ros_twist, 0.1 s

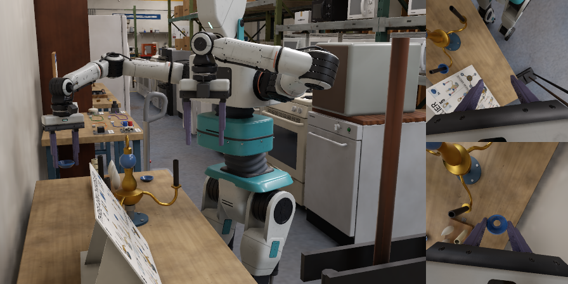R 572 -266 187, 1 0 -100, 99 -12 1, 57. L 380 259 329, 0 0 -100, -71 71 0, 78. Base. Camera 1129 1210 597, -62 -76 -22, -77 63 0

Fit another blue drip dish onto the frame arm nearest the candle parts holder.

right_twist: {linear: {x: -0.195, y: 0.057, z: 0.143}, angular: {x: 0.00, y: 0.00, z: 0.00}}
right_gripper: {position: 0.050}
left_twist: {linear: {x: 0.000, y: 0.000, z: 0.000}, angular: {x: 0.00, y: 0.00, z: 0.00}}
left_gripper: {position: 0.078}
cmd_vel: {linear: {x: 0.000, y: 0.000}, angular: {z: 0.00}}
